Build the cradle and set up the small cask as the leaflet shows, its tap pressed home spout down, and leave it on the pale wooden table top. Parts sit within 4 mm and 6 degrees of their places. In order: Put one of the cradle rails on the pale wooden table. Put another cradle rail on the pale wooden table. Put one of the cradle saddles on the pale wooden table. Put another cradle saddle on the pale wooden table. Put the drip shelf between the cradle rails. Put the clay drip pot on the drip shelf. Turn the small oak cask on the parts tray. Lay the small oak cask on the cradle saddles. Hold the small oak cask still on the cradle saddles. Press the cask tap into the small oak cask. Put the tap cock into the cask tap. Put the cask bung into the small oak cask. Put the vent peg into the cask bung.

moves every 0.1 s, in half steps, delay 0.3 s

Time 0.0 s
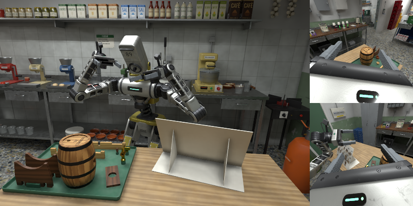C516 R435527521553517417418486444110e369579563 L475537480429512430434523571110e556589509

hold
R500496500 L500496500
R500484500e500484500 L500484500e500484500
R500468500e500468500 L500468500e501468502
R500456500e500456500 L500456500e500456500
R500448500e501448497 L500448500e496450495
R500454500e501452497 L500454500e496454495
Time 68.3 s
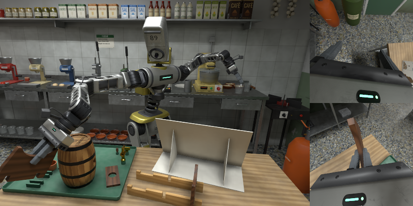C516 R401587384442564450421470553012e411548481 L648558590558578479466500406110e587528667

R604494526513490495500
R604498526512488499500
R601498523511486504500
R590502519508486507500
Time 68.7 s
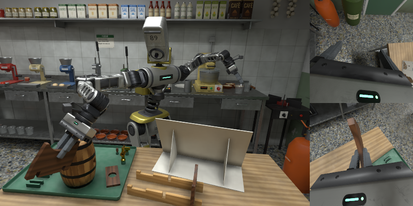C516 R422585388449572452416470545012e414546478 L648558590558578479466500406110e587528667

R579506515506486509500
R570508513505486511500e536480480
R569508513505486513500
R579510515505486513500
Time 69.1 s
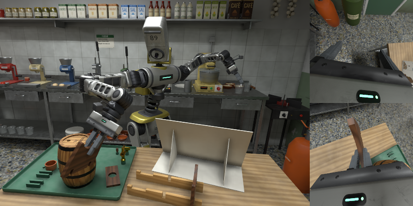C516 R443585393451573452413464533012e420543473 L648558590558578479466500406110e587528667

R591520521505486511500
R598526527507488503500
R598532534509492494500
R597536538509498484500
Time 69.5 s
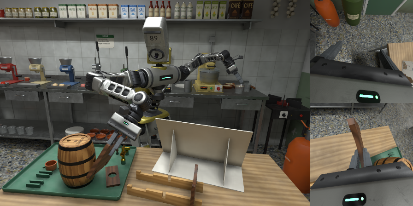C516 R460587396450570450414454522012e430539468 L648558590558578479466500406110e588528667

R595540540511502475500
R592542545512506469500e537504490
R591544549512510462500e525502494
R589544552515514458500
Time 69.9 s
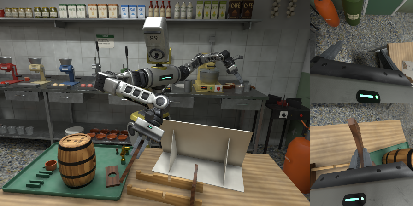C516 R482595403457577452410460516012e442539463 L648558590558578479466500406110e588528667

R585546551517516457500
R568544540513514464500
R547540528508510474500
R524538515505506485500
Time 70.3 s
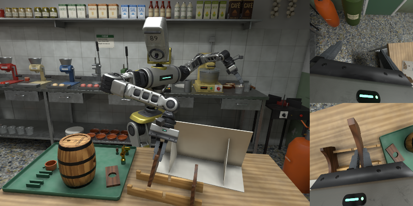C516 R502605414478591464403485522012e448540462 L648558590558578479466500406110e588528667

R505536505
R500524500
R500512498
R498506498
